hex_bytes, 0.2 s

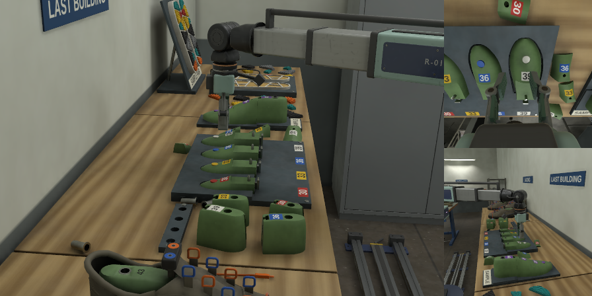R 12 432 1418, 0 100 0, 6 0 100, 42. Camera 517, 1 34 94, 100 -2 0

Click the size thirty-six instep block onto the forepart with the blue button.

7C0A2980C7FF7F47EB8F9
